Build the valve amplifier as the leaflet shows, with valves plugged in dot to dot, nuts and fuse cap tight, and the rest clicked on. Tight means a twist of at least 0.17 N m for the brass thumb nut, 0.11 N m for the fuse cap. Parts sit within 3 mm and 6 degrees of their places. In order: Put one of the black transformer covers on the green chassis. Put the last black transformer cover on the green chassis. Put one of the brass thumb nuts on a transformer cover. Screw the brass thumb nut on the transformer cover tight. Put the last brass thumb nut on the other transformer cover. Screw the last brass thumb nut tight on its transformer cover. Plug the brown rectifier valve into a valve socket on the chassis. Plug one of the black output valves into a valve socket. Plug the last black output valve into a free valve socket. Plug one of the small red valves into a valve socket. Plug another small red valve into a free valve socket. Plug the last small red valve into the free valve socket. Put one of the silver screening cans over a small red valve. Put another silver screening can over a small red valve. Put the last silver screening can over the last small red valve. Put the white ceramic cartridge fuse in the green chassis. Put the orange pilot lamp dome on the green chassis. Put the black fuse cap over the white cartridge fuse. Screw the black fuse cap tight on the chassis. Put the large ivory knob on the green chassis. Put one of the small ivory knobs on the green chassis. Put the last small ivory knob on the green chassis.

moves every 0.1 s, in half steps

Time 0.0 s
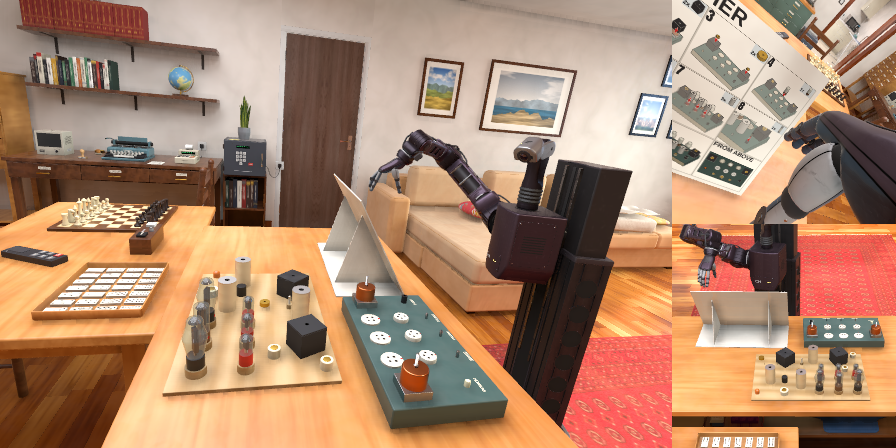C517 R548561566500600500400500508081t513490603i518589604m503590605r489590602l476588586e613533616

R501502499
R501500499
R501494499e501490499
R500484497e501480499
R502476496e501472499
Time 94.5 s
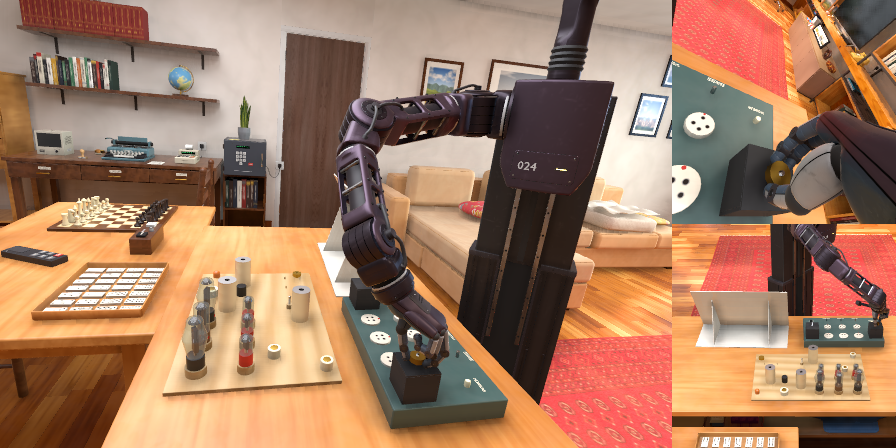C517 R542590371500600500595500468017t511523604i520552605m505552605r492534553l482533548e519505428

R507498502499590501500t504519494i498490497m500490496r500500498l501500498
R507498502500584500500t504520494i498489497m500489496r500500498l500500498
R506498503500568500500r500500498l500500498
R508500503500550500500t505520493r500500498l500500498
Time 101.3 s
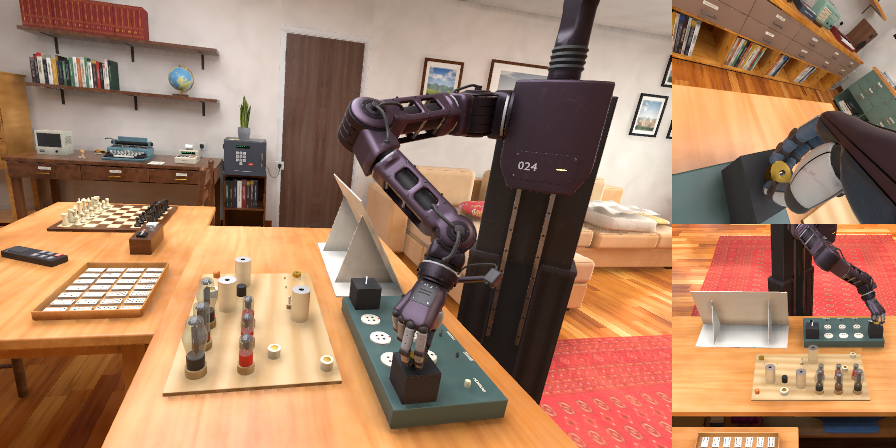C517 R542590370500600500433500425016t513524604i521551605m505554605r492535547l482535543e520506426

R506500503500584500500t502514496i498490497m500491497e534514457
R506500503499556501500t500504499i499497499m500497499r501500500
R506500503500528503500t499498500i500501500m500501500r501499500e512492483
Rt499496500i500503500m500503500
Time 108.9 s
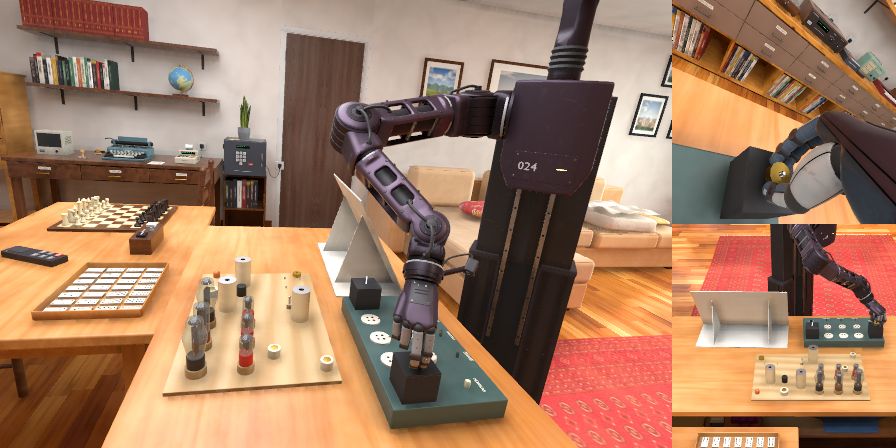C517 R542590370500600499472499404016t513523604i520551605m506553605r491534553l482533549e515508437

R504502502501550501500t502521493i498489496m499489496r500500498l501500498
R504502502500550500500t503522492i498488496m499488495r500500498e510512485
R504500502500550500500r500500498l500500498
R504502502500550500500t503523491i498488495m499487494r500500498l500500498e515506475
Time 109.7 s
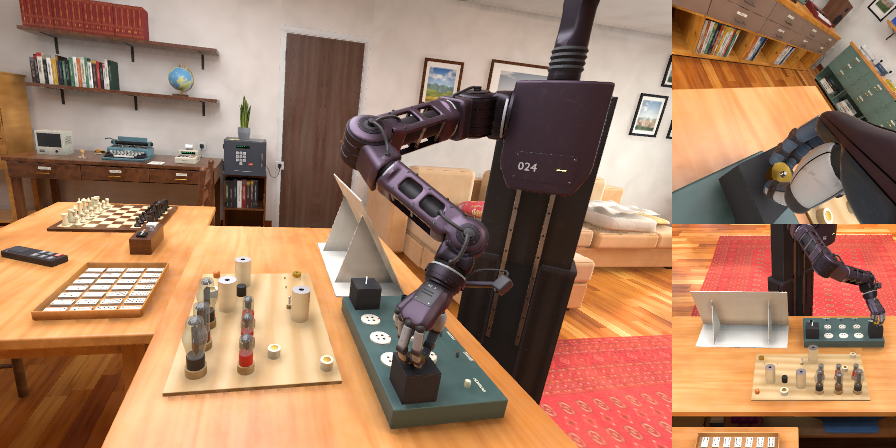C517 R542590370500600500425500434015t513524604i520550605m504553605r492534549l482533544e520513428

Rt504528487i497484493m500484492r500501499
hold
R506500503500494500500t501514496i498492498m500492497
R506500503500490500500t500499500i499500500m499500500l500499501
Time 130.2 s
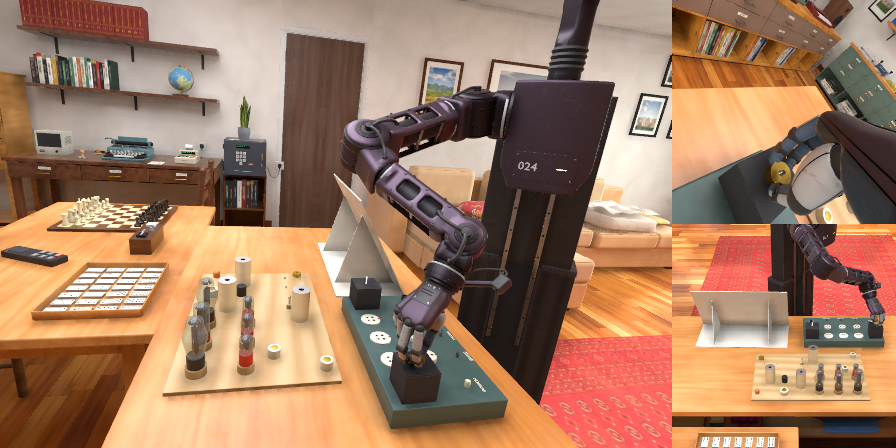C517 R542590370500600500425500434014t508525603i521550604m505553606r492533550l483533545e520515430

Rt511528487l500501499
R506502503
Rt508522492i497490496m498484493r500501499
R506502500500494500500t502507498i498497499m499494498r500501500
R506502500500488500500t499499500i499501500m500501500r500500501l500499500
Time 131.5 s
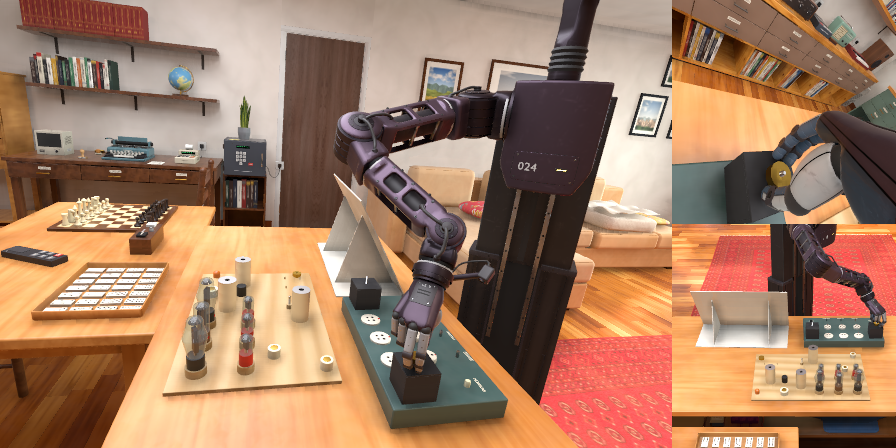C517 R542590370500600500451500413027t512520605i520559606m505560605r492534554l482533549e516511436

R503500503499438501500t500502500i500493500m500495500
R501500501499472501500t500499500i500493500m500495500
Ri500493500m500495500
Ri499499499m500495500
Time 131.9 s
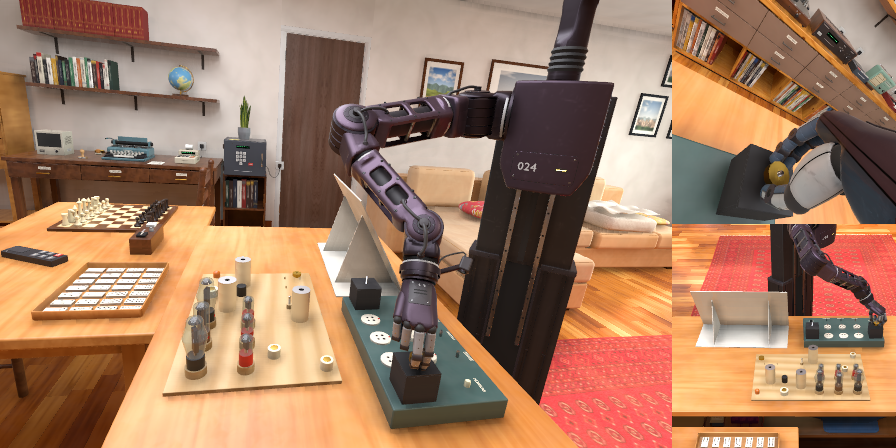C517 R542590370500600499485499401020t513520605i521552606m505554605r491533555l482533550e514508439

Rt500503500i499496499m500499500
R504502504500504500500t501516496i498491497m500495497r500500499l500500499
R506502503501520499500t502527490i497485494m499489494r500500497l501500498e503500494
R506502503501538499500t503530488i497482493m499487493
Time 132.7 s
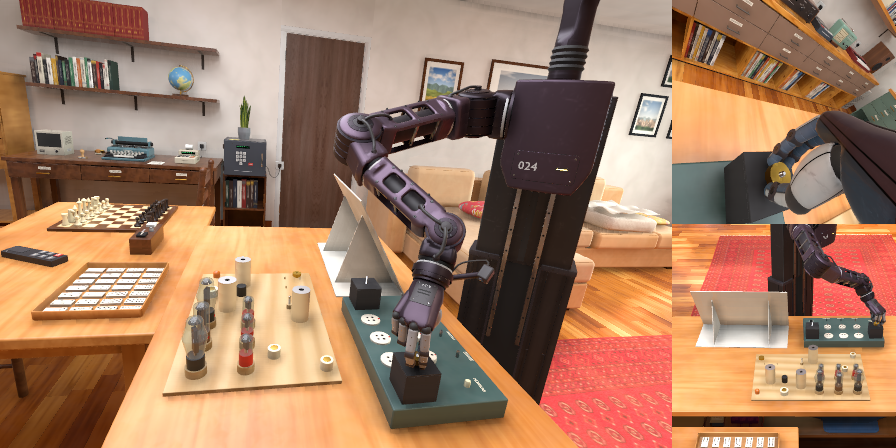C517 R542590370500600500452499412015t511523604i522548605m506553605r492533552l483533547e517512435

R506502503500550500500t506526490i495488495m498486494r500500498l500500498
R504502504501546501500t508527489i496487494m497484492r500500498
R503502506501530501500t511530487i497485493m497482491r500501498l500500498
Rt512531485i497485493m497480489l500501498
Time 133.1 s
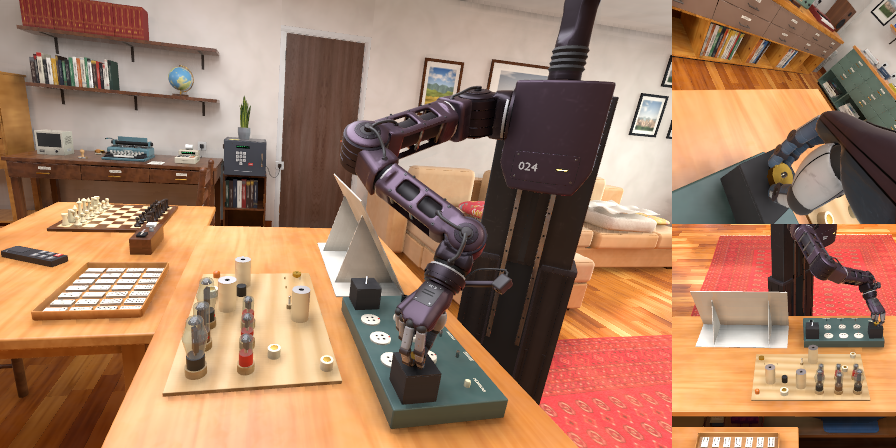C517 R542590370500600499426499433014t507524604i521547605m508554606r492533549l482533545e520516431

Rt513531486i496486494
Rt514531486m496479489r500501499
hold
R500500506t507517495i499492497m498489496
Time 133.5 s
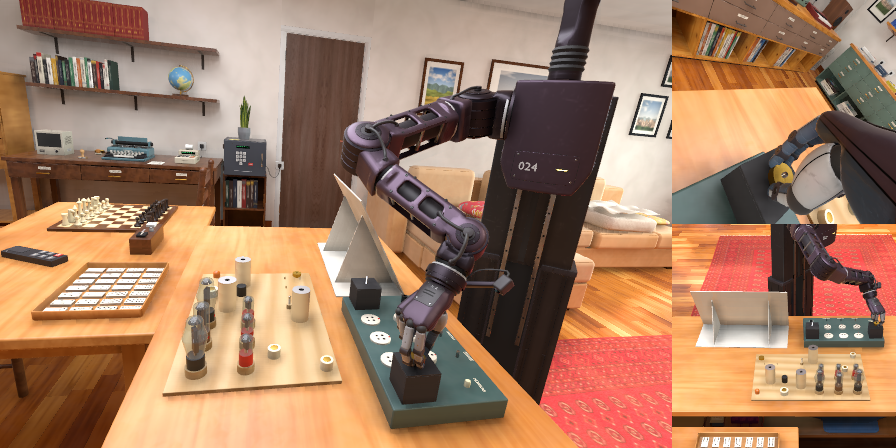C517 R542590370500600499425499434014t508525604i520548605m508555605r492535548l482534543e520516430

Rt499500500i501499500m499500500r500499501
R500498506t499498500i502501500m500502500
R501500504t500497500i501504500m500504500
Rt502491500i501513499m500509499r500500501l500500501
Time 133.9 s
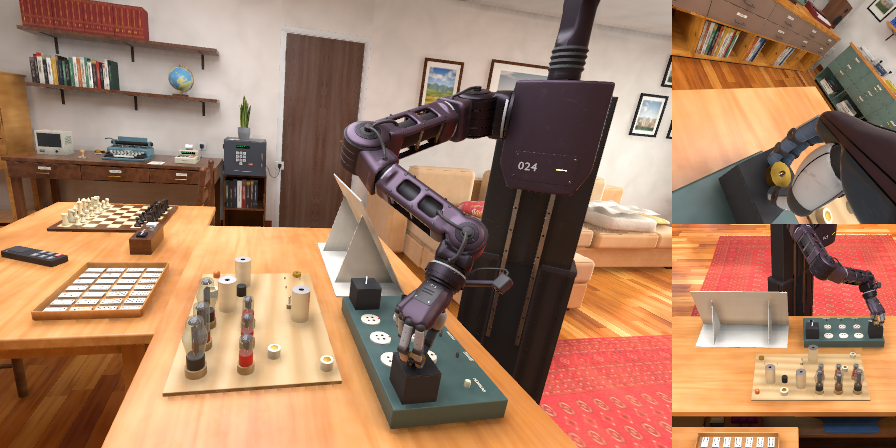C517 R542590370500600499425499434019t507522604i522550606m508558606r492534548l482534543e520516431

Rt503490500i499517499m499511499r500500503
R504500502500500500500t504494500i498514499m498505499r500499503l500499504
Ri498505500m498500500r500499503l500499503
Ri499499500r500501503
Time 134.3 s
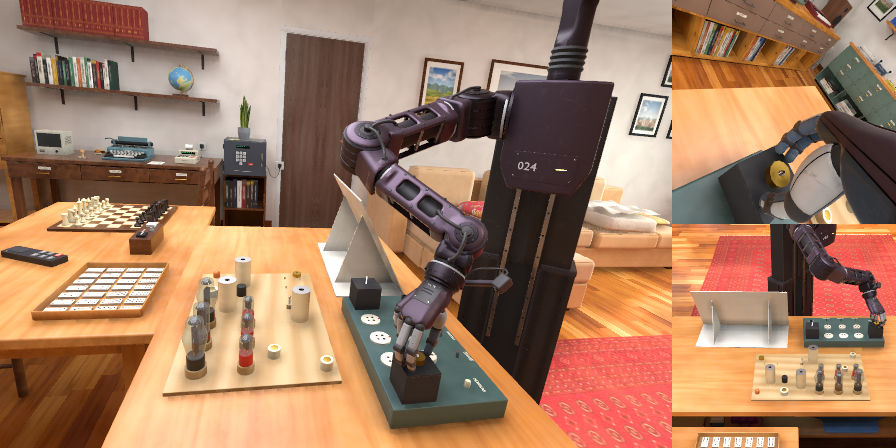C517 R542590370500600500425500434040t511514604i521567605m506566605r492533552l482533547e520516431

Rt501500501r500501503l500500501
Rr500501503l500500501
Rl501500501
Rl501500501
Rl500500501
R503502503l500500502
hold
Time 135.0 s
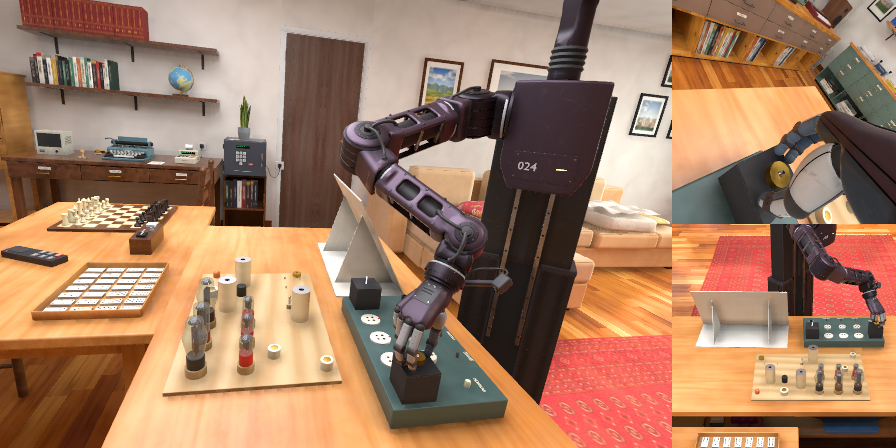C517 R542590370500600499425499434038t512514605i520564605m505565605r492534556l482533549e520516431

hold
hold
Re497480494
R506500500e501456477
R506500500e505440468
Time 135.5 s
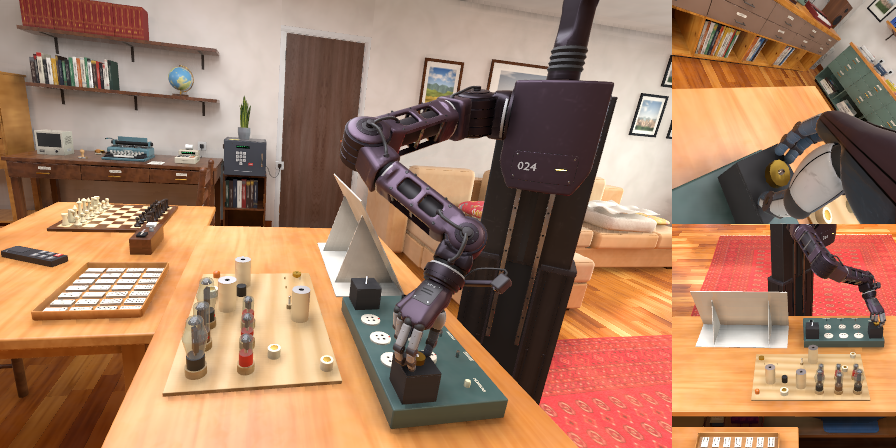C517 R542590370500600499425499434038t512514605i520564605m505565605r492534556l482533550e520512428

Re512434461
Re520430457
Re527434455
Re531438457
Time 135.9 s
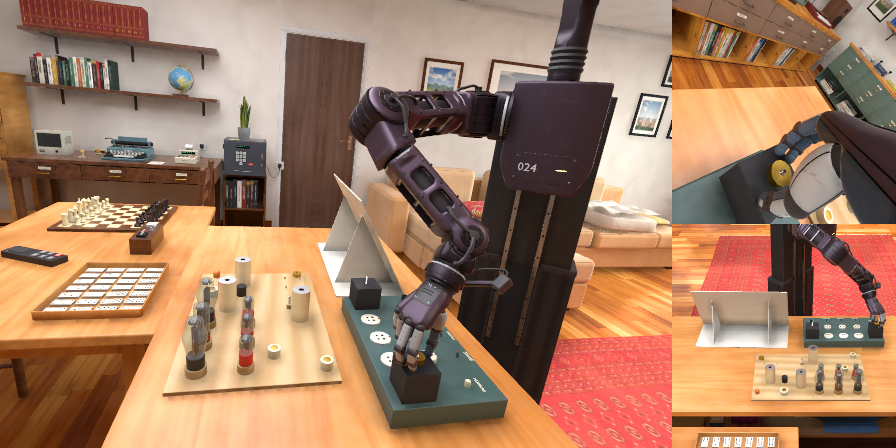C517 R542590370500600499425499434038t512514605i520564605m505565605r492534556l482533550e525499418

hold
Re520470481
R503502503
hold
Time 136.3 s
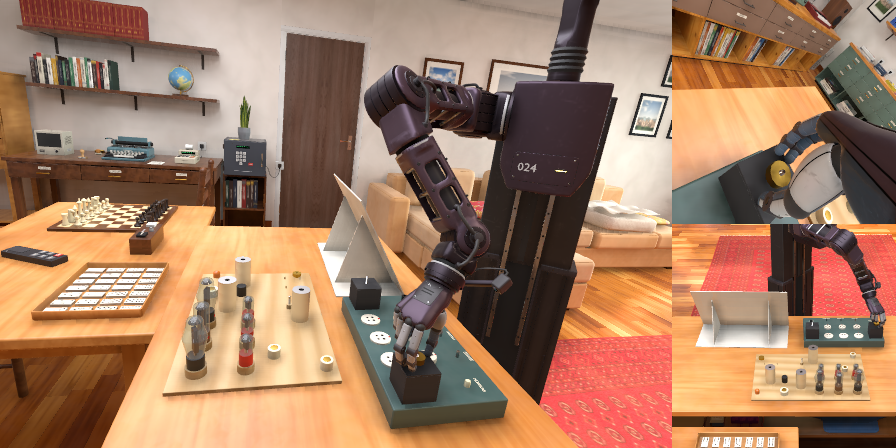C517 R542590370500600499425499434038t512514605i520564605m505565605r492534556l482533550e531493412

hold
R498500504
R481500515500502500500
R460502527500506500500e445520558
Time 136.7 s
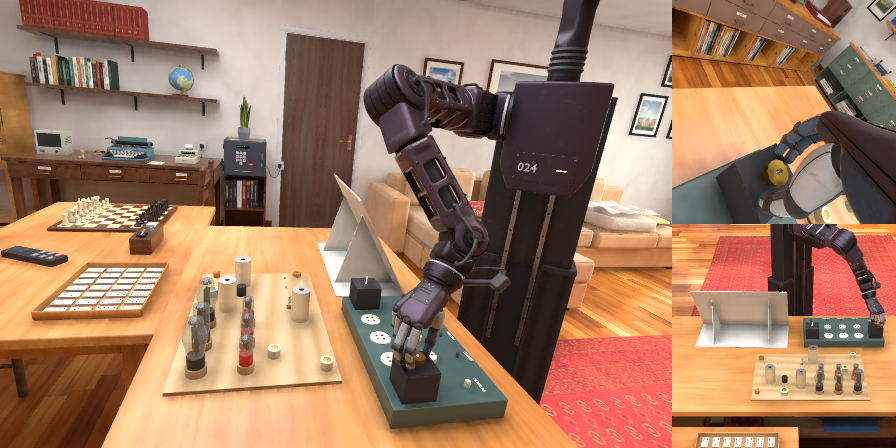C517 R540590371500600499425500434038t512514605i520564605m505565605r492534556l482533550e529492414

R437502541500518500500e427536588
R419502551500532500500e425546604
R413502557500538500500e439542602
R415502561500540500500e449540603
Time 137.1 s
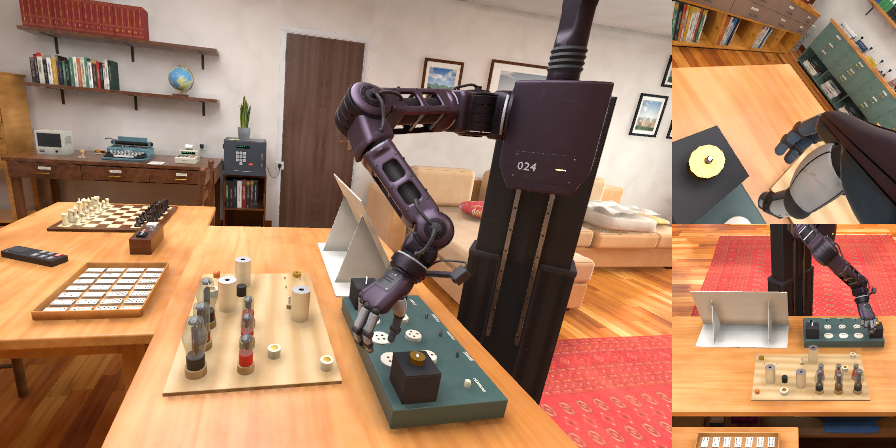C517 R525590380500600500414500449038t512514605i520564605m505565605r492534556l482533550e516500431

R416502566500540500500e460530595
R417502570501540501500
R421502574501540501500
R429502576500540500500
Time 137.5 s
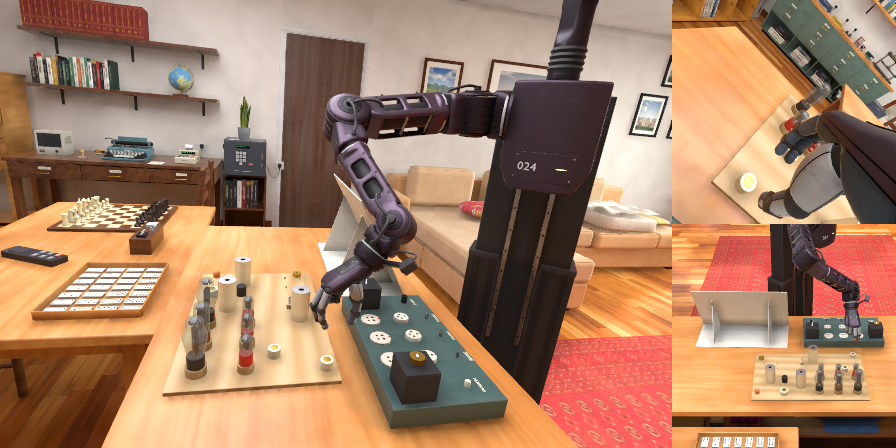C517 R508590394500600500403500475038t512514605i520564605m505565605r492534556l482533550e510503448

R433502583500540500500e485496563
R437502584500538500500e488492561
R441502589501538501500e491492558
R446502592501540501500
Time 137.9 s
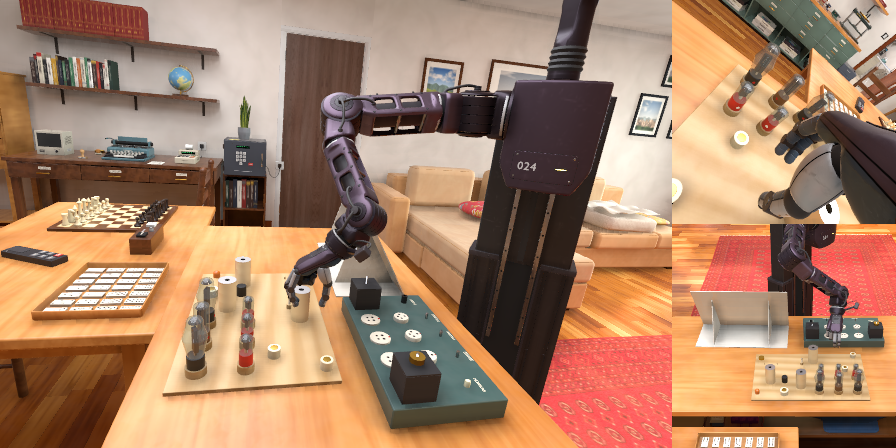C517 R494590411500600500400500502038t512514605i520564605m505565605r492534556l482533550e507502461

R453500596501540501500
R459502599501540501500
R466502604500540500500
R470502605500540500500
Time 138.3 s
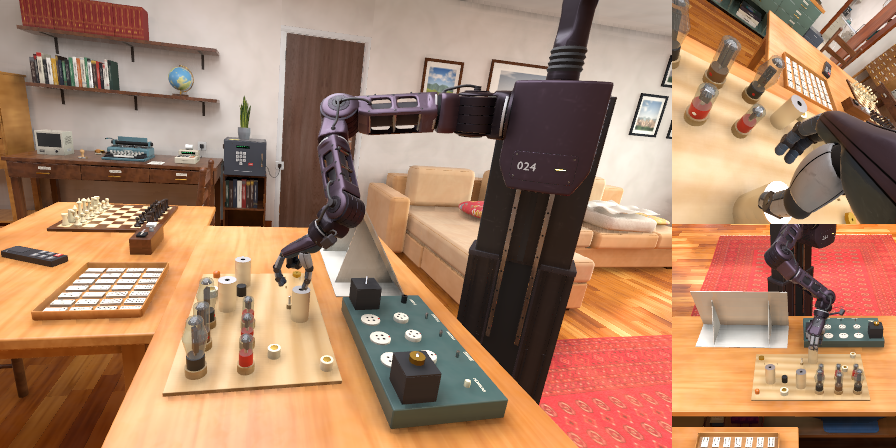C517 R484591430500600500404500529038t512514605i520564605m505565605r492534556l482533550e507502475

R477500607501540501500
R483500607501540501500
R488502607500540500500
R494502610500540500500
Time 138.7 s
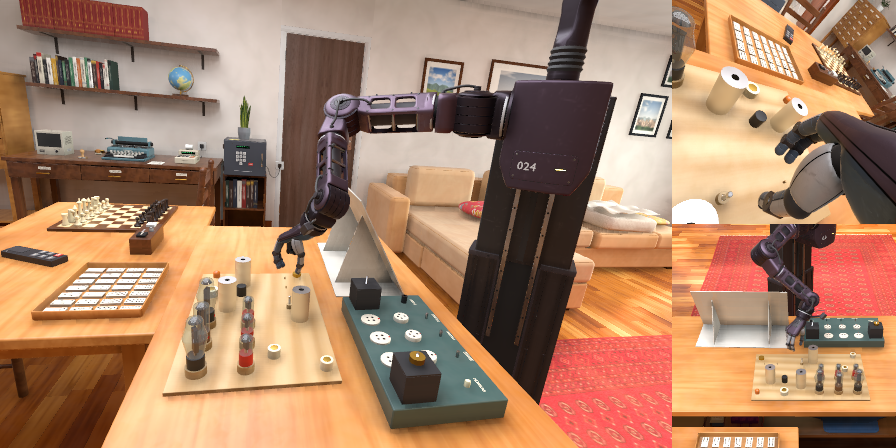C517 R479591451500600499416500555038t512514605i520564605m505565605r492534556l482533550e509501489

R500502610503538500500
R504502609503538500500
R508504608501540501500
R511512605500540500500
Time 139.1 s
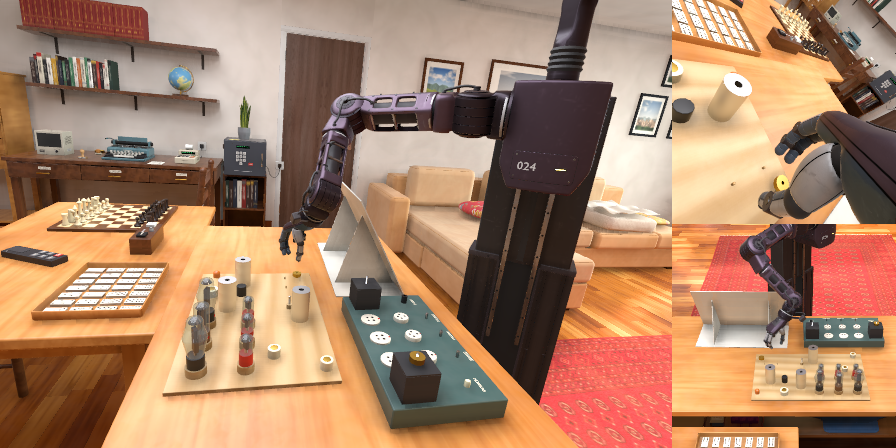C517 R479591473500600500434500575038t512514605i520564605m505565605r492534556l482533550e514499502

R512532591500536500500
R511548567501532499500
R507552537501524499500
R505546517501516501500
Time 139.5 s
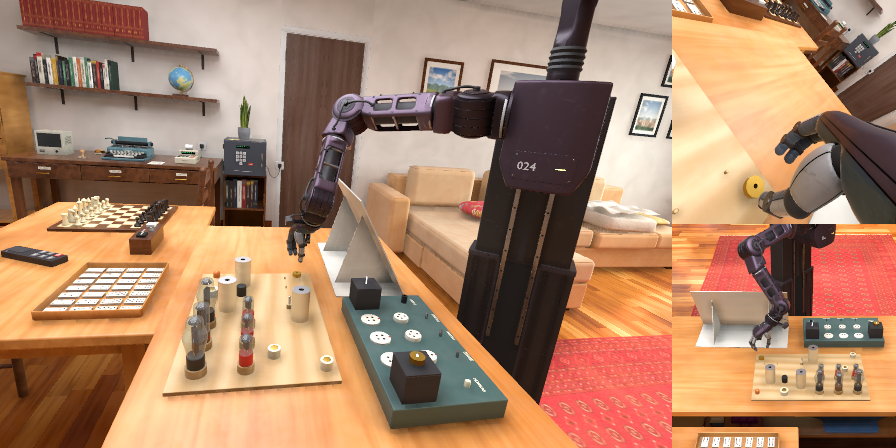C517 R480599487500600500453500588038t512514605i520564605m505565605r492534556l482533550e514500501

R507534507501508501500e487526457
R507522504
R507512504
R506504500
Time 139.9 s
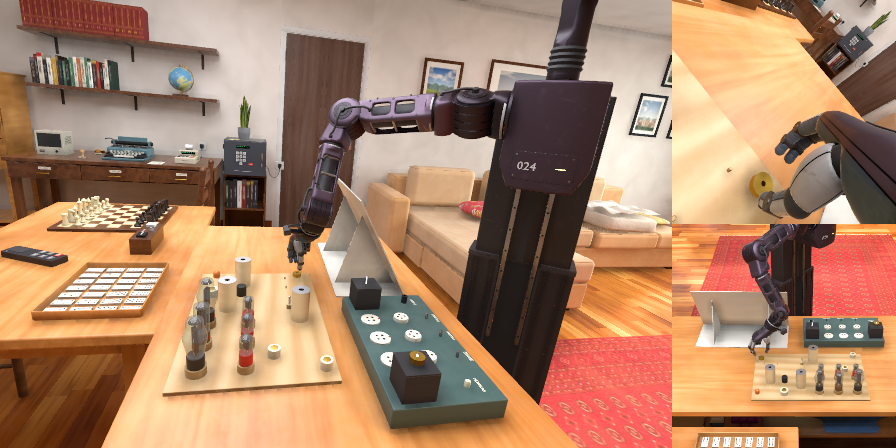C517 R480605488500600500456499590038t512514605i520564605m505565605r492534556l482533550e512503497

R506500500500500500500
hold
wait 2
R508516503
R510528502499500499500
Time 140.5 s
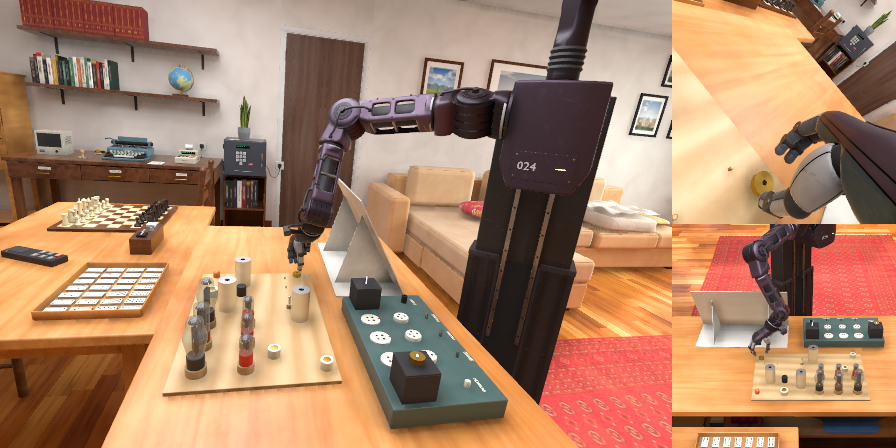C517 R480606488500600500456500590038t512514605i520564605m505565605r492534556l482533550e512504497

R508532500
R508524500t500506500i500496501m500495500
R507518502
R506514503t500506500i500495500m500495500
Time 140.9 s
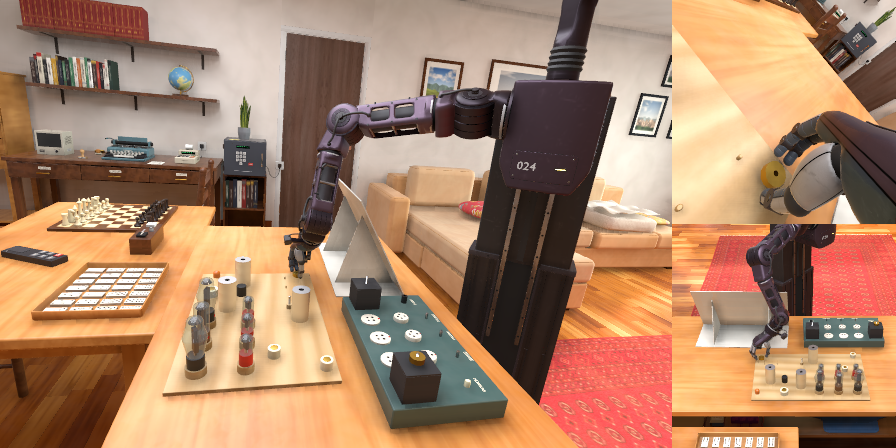C517 R481611488501600500456501590031t512518605i520562606m505561605r492534556l482533550e511507493

R504508502t500505500i500494500m500495500
Rt500505500i500494500m500495500
Rt500505500i500494500m500495500
Rt500505500i499494500m500495500
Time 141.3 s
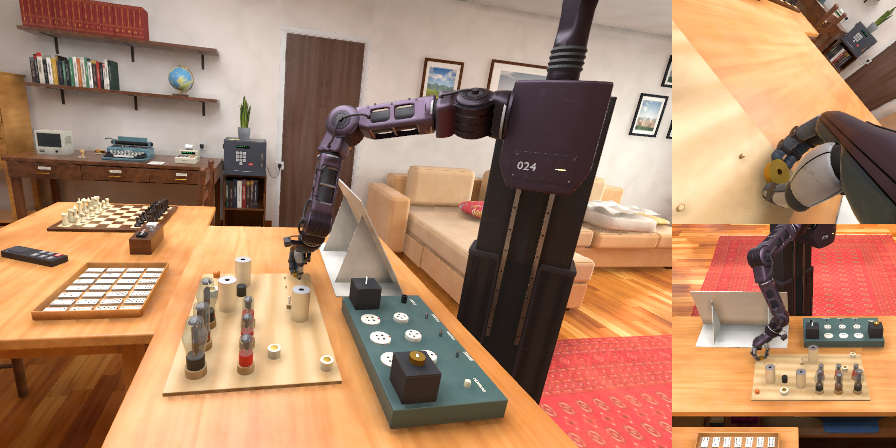C517 R481612488500600500456501590020t512523605i521556606m505555605r492534556l482533550e511507492

Rt500501500i499498500m500495500
Rt501506498i499496499m500499499
Rt501512496i499494498m500497498r500500498l500500499
Rt502517495i499492497m500495497l500500498
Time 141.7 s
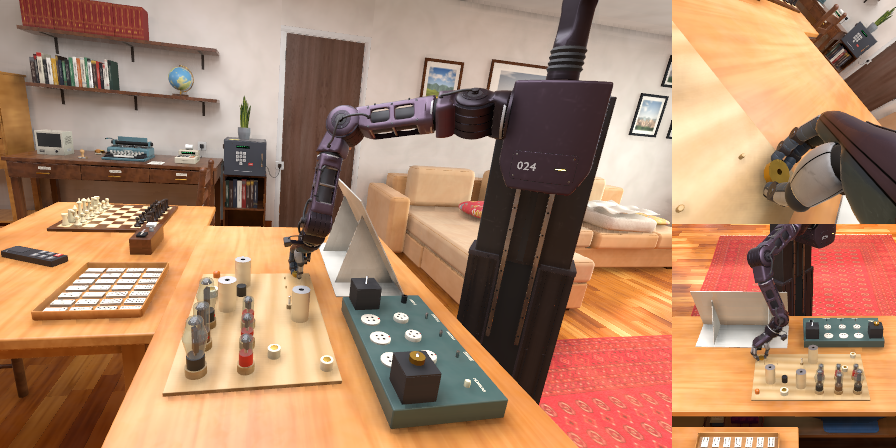C517 R481612488500600500456501590018t512524605i520554606m505554605r492534555l482533549e511507492

Rt502515496r500500497l501500498
Rm499494498l501500498
Rr500500498l501500498
R507496502r500500498l500500498
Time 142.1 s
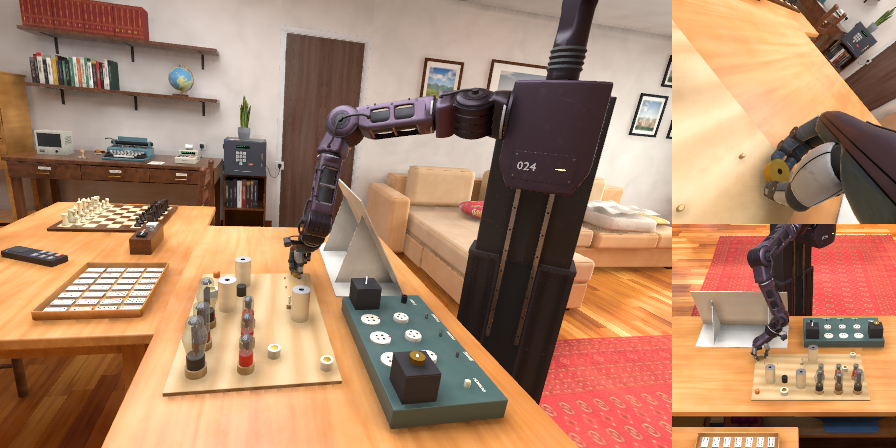C517 R481612488500600500456501590017t512524605i520554605m505553605r492534552l483533547e511508492

R506488503
R504480502r500500498l500500498
R504474502
R500462497500494500500r499500498l500501498
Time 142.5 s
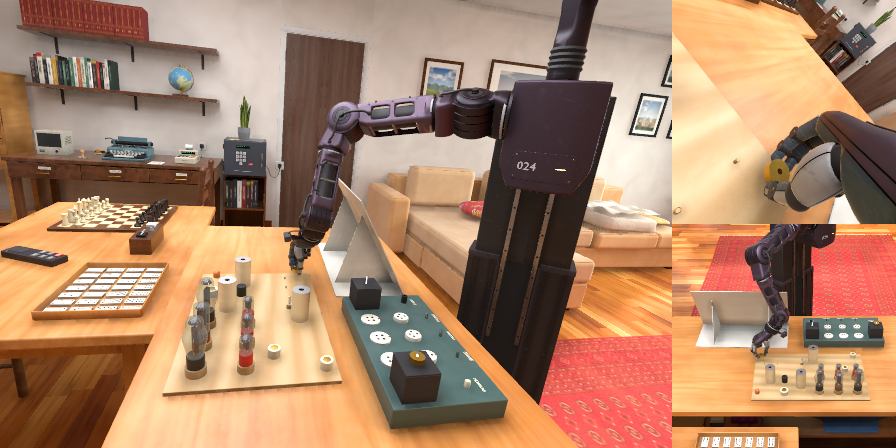C517 R481608488500600500456501590017t512524605i520554605m505553605r492534550l482533545e512505495

R492448488500482500500
R484438477501472501500
R478438468501462501500t502515496i499491498r500501499l500501499
R474438461500454500500t502516495i499491497
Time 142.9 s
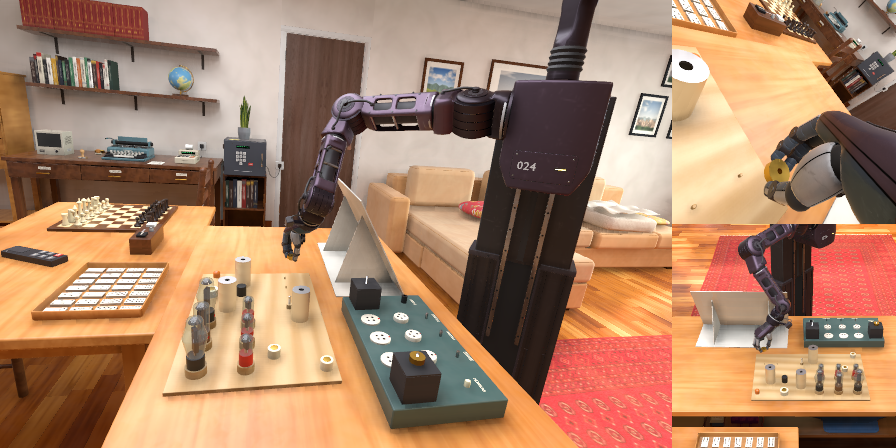C517 R476596483500600500438500578017t512525605i521554606m505553605r491535548l482534543e514500502

R472436452500448500500r500501499
R473438445500444500500i498490497m500494497r500501499
R479446443500442500500
R482454440500442500500
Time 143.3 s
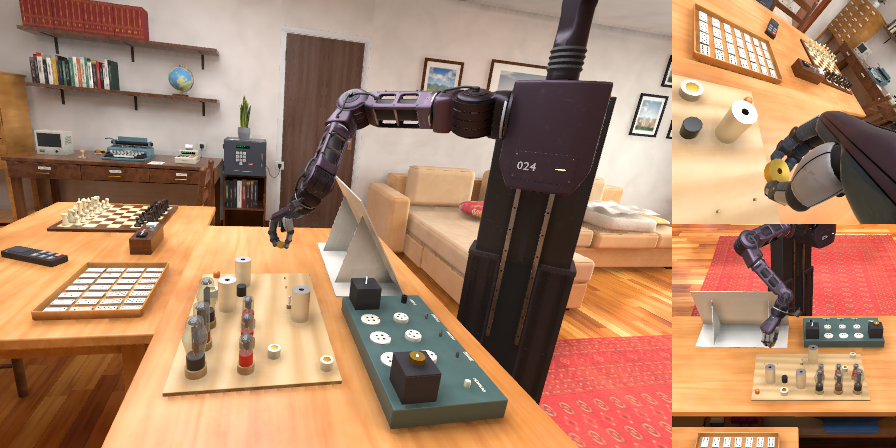C517 R470584471501600500413500548016t511525604i521554606m505553605r492536547l482535543e517496508

R488464437500442500500
R492476436499442501500
R500486436499442501500
R505494435500442500500
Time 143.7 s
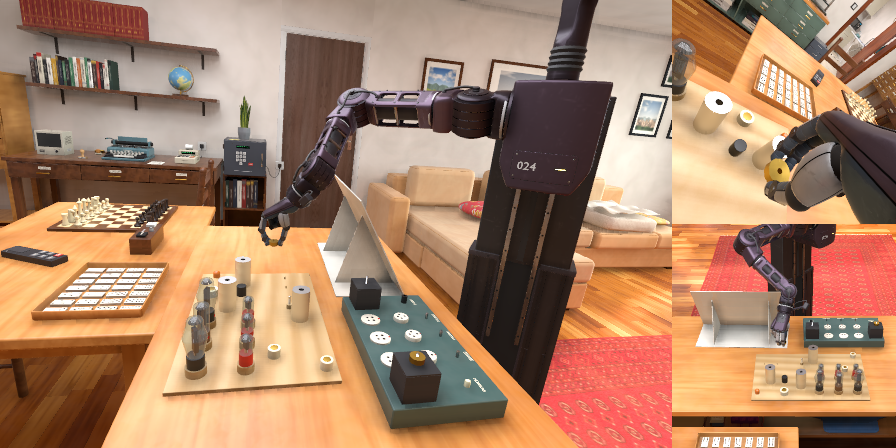C517 R468579458500600500400500510016t511525604i521554606m505553605r492536547l482535543e517495508

R510498435500442500500
R515500437499444499500
R520500440499442499500
R527502441500442500500
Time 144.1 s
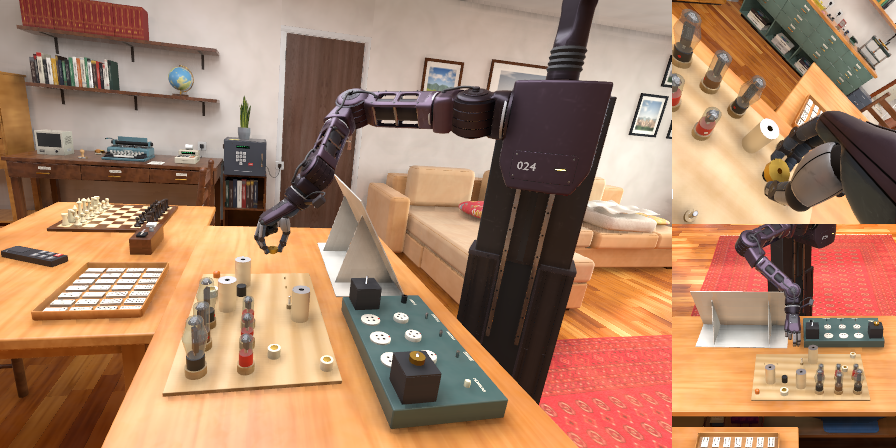C517 R470579446501600501405501470016t511525604i521554606m505553605r492536547l482535543e516496506

R533502442499442501500
R537502443499444501500
R541502447499444499500
R545502452500442497500
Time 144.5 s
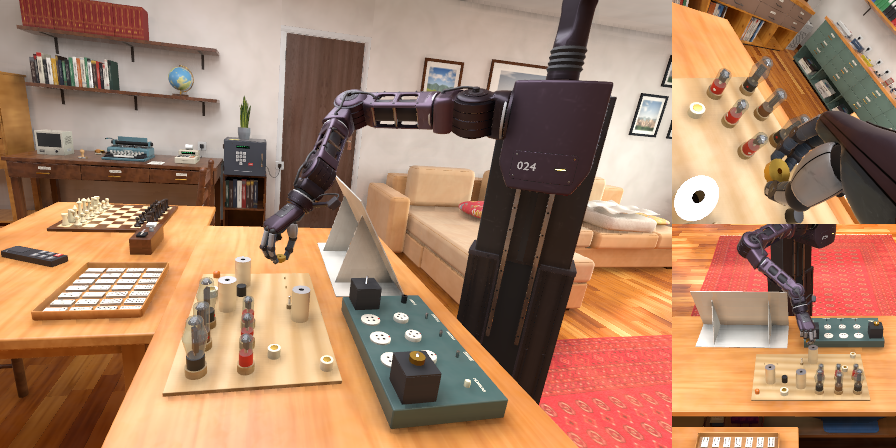C517 R477579434500600501424501435016t511525604i521554606m505553605r492536547l482535543e515497504

R551502455500442500500
R556504458500442500500
R561504462499444499500
R562502466499442499500
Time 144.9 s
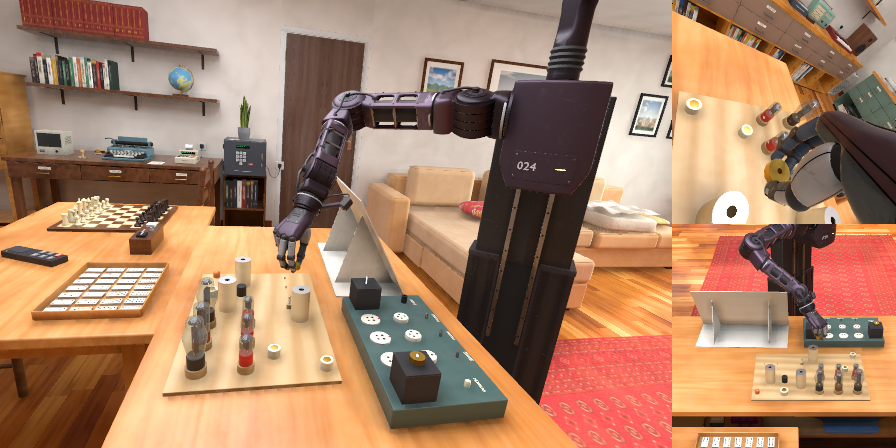C517 R486579426501600500455501411016t511525604i521554606m505553605r492536547l482535543e514498502

R565502469500442500500
R566502474500442500500
R567500478500442500500
R567500484500442500500
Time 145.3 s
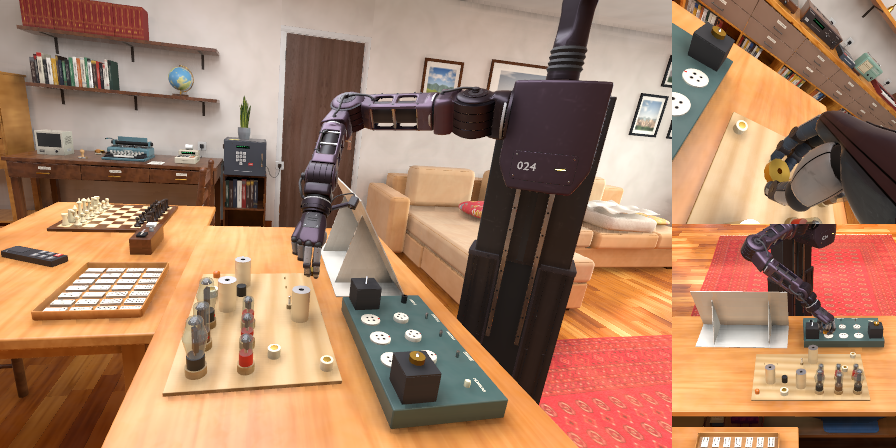C517 R497579421500600500494500400016t511525604i521554606m505553605r492536547l482535543e513499499

R568500488500442500500
R567500492500442500500
R564500498500442500500
R562500502500442500500
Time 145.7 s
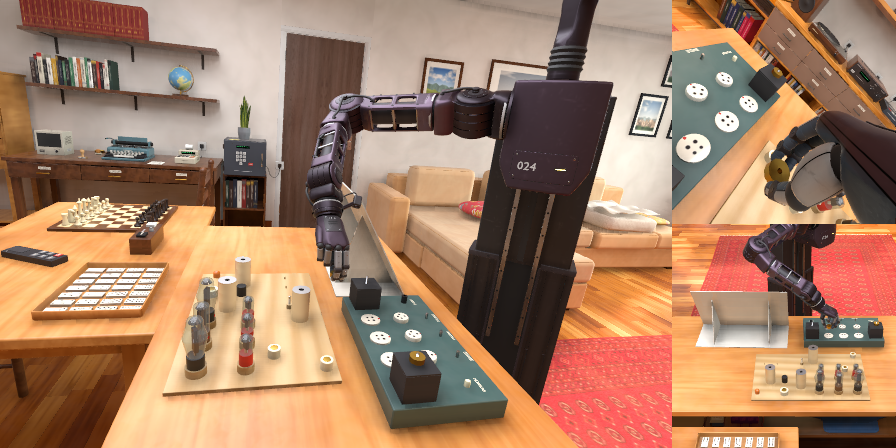C517 R509579419500600500533500406016t511525604i521554606m505553605r492536547l482535543e512500497

R558500506500442500500
R556500510501442501500
R552500514501442501500
R549500517501442501500
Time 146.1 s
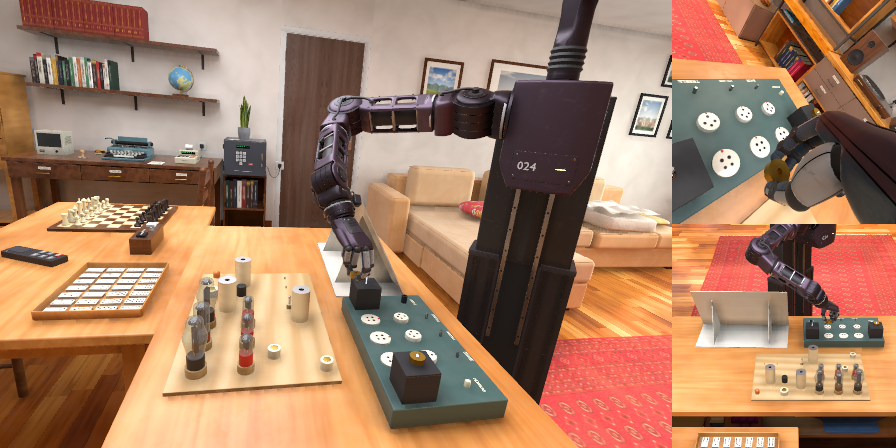C517 R519579421500600500567500426016t511525604i521554606m505553605r492536547l482535543e511501495

R545500521500442500500
R543500525500442500500t504516495m500495498
R539500527500442500500e491504473
R536502526501442501500
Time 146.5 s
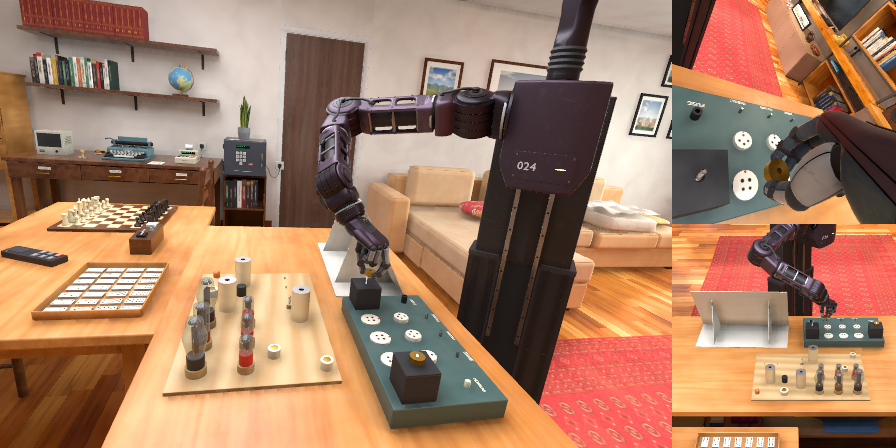C517 R525579426500600500589500454017t512525605i521554606m505553605r492536547l482535543e510502492

R530500526501442501500
R527502529503444500500
R522502529500442500500t502516495i498489496
R516502529500444500500
